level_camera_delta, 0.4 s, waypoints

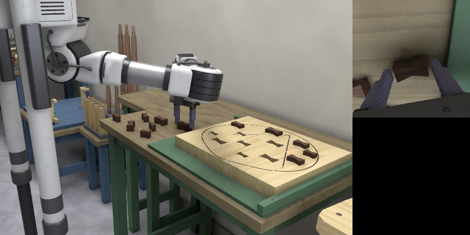R 32 455 1268, -1 100 -1, 74 0 -67, 61. Base. Camera 485, 0 33 95, 100 0 0

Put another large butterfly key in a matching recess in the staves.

R500500500500502500479 B501500500
